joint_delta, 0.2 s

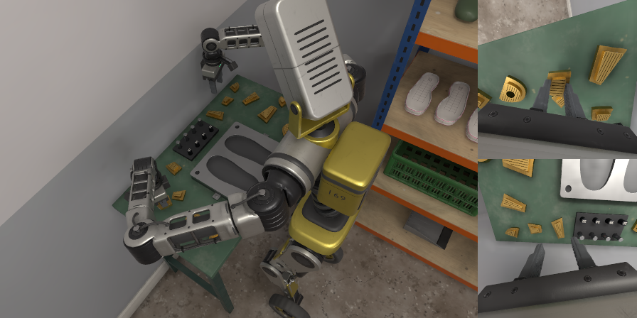R joints 81 37 -78 79 81 -93 27, 534 -210 189, 3 1 -100, -24 97 0, 49. L joints 78 47 -99 92 81 -73 -73, 464 244 68, 0 0 -100, 87 -50 0, 25. Torso joints 459. Base. Camera -154 539 1169, 36 -43 -83, -83 -55 -8

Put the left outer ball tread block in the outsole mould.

R467541497494476561454500 L490471509541476486763494 B500500500
